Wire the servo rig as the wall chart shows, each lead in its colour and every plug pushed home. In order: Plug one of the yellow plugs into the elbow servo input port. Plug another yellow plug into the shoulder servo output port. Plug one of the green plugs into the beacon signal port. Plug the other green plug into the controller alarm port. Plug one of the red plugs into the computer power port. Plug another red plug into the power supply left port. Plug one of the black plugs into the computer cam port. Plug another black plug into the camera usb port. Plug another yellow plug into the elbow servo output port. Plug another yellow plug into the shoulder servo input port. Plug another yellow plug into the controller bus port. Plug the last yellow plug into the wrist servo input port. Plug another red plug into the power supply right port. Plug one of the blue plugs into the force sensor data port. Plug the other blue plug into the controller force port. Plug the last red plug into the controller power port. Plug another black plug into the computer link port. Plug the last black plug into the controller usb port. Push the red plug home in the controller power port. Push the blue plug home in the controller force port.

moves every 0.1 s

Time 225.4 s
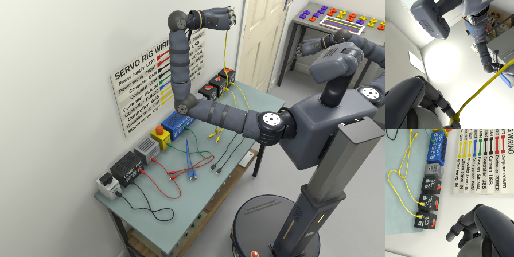C547 R636708576481574564404500472017t515525624i515569625m506543574r490540566l478539560e737693525 L531623509552509585415500552000t516464623i516442624m507455562r490457556l478458551e490690461

hold
hold
hold
hold
hold
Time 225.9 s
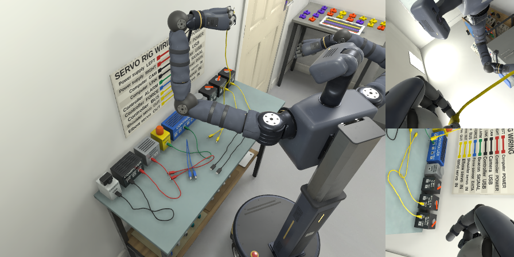C547 R636708576481574564404500472017t515525624i515569625m506543574r490540566l478539560e737693525 L531623509552509585415500552000t515464623i516442624m507455562r490457556l478458551e490690461

hold
hold
hold
hold
hold
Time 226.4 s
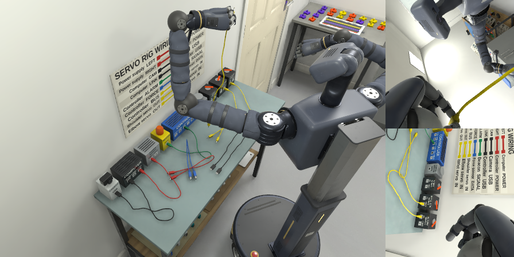C547 R636708576481574564404500472017t515525624i515569625m506543574r490540566l478539560e737693525 L531623509552509585415500552000t515464623i516442624m507455562r490457556l478458551e490690461

hold
hold
hold
hold
hold
